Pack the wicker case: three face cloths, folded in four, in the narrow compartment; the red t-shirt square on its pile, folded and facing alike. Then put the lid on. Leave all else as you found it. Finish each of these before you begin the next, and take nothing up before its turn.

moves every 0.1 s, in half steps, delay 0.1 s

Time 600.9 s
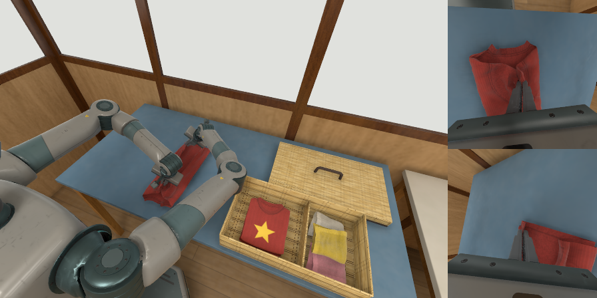C546 R445715467451576543576561477004e506650359 L426713396466589529415458531004e380625418

R498498497500500500510 L499498498500500500510
R498498497500500500503 L499498498500500500503
R498498497500500500505
L499498498500500500495
R499498498 L500498497
L500498497500500500495
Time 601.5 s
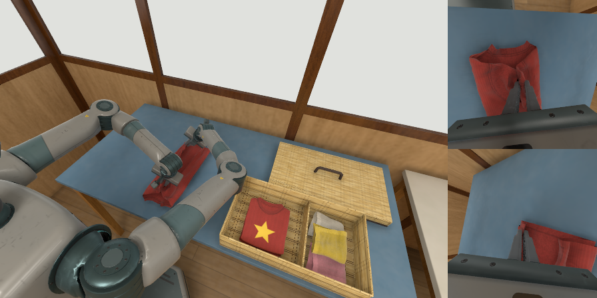C546 R445715467451576543576561477008e506650359 L426713396466589529415458531009e380625418

R500498497500500500504 L499498498500500500506
L499498498
R500498497500500500504 L499500498500500500505
R500498497 L500500497
R502498496 L503498498500500500503
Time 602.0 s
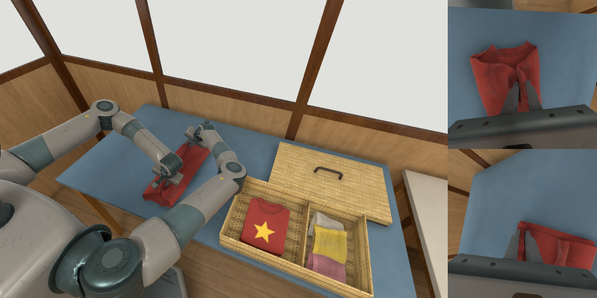C546 R446715467451576543576561477016e506650359 L426713396466589529415457531019e380625417

R504498495 L503498498
R504496495500500500503 L505498496
R506496495 L506498495e508496497
R508496494 L511496494
R512496493 L514494492
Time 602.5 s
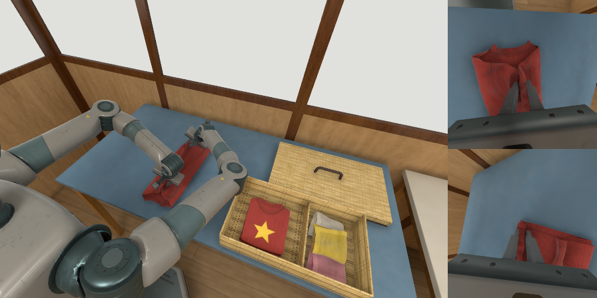C546 R447715467451576542575562477019e507650358 L428713396465589528415457531022e382625417

R514496492 L518494491500500500503
R518496491 L520494490
R520496490500500500503 L521494489
R521494489 L521492489
R521494489 L521492489
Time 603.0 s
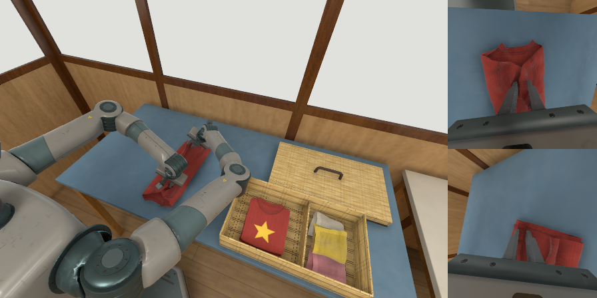C546 R451715465451576542575562477022e510650356 L432712394465589528415457531025e386625414

R523494487 L518490491
R521494489 L515490491500500497503
R521492489 L511490494
R521490489499500498500 L505488496
R525488486498502497500 L497484500499502498500
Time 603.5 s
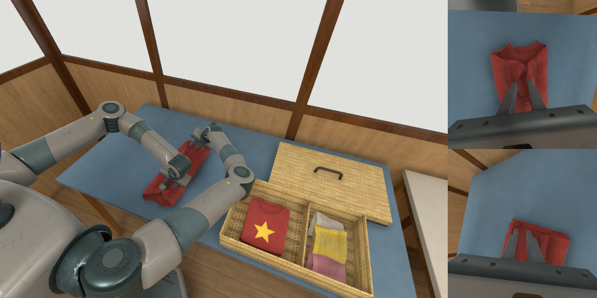C546 R456714463451576543575562477022e513649353 L436710392466590528415458531028e388624413

R526482485496504495503 L493480500498504497500
R528478484492506493500 L490474503496506495500
R528470484490508490500 L486470505494508492500
R529466482487512490500 L482466506493510490500
R530464480486514488500 L479464509491510489500
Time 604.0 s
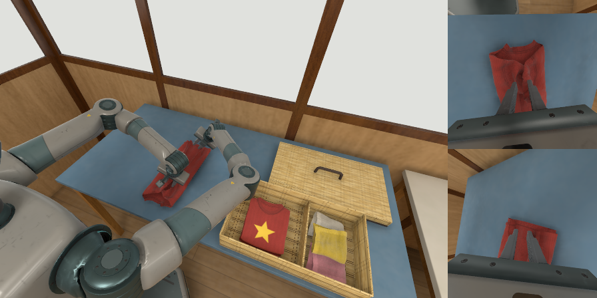C546 R462710460456580541577557471025e517643352 L435706393470591527415462536028e383620416

R529462478486516488500 L478464507490512490500
R530462477485518487500 L477464510490514490500
R529466478486518488503e506450505 L477466510490516490500
R527468479487518490500 L477470510491516489500
R525474480487518493500 L476474508491516489500
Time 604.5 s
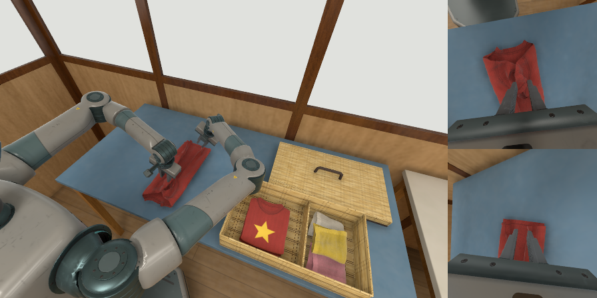C546 R469703456468587537577547456028e520633351 L430698395480595523416471546028e371616421

R523476480488520494500 L477480510493516490500e445484517
R521480481488522497500 L477484515492520493500
R519484483489522499500 L477486520492522493500
R521486484488526501500 L476488528491526495500
R519486483487528503500 L477488535491530495500
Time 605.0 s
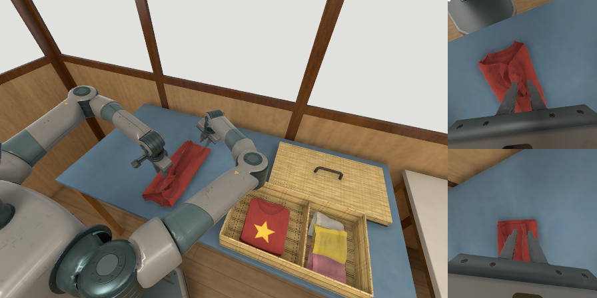C546 R474699452476591533570540441028e522627351 L426695398489597520422479559028e358613425

R519486483486532505500 L476490544492534496500
R518486481486536505503 L478488550492538496503
R521488481485538507500 L478490557494542495500
R521488481484540505500 L479490561494544495500
R519488483484542505500 L479492564494546495500
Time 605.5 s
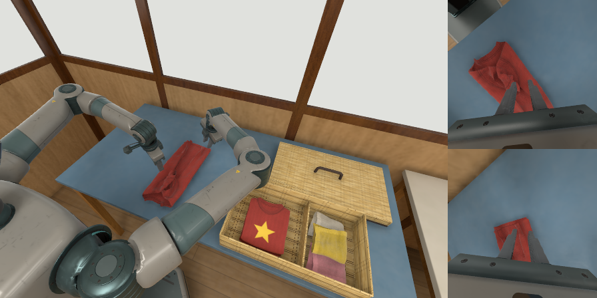C546 R478696449480593529551536422031e523624350 L422693409497599515441486579031e343613427

R518488481485542507500 L480492566494548495500
R518488481485542507500 L481490570494548495500
R518490481483544508503 L482490572496550495500
R517490482485544507500 L482490572498548494500
R515492483485542507500 L482492572498548494503e458502497
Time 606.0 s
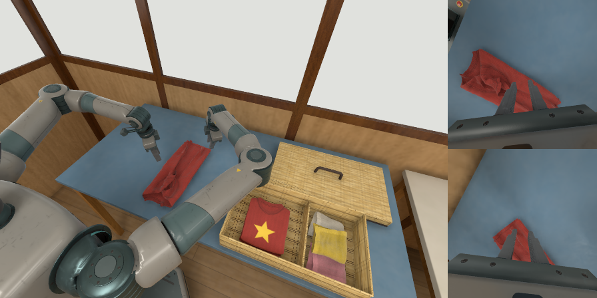C546 R482694445484596525525528407034e524622349 L418691422505599510468492594031e332614428

R515492483486540505500e495490506 L482494569498546494500
R513490485486540505500e495486506 L484492568499546496500
R513490485488538504500 L486494564501544494500
R512492486488536504500 L488496560501540494500
R511494489490532503500 L489494554501536494500
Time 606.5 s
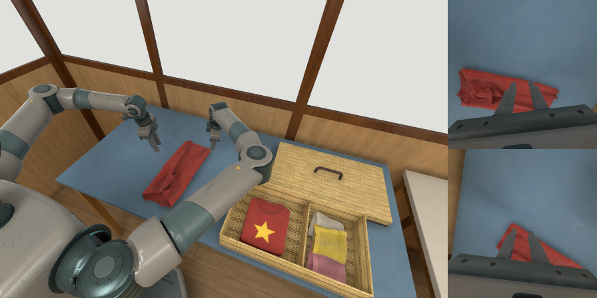C546 R486693442486597519492518402034e524619349 L414690438512599505504494600034e321615427

R510494490491528505500 L491494547502532496500
R508496491492524503500 L492494542502526496500
R505496491494520502503 L493496533502522496500
R504496492496514501500 L495496524502516496500
R501496494497510500500 L497498515502512499500
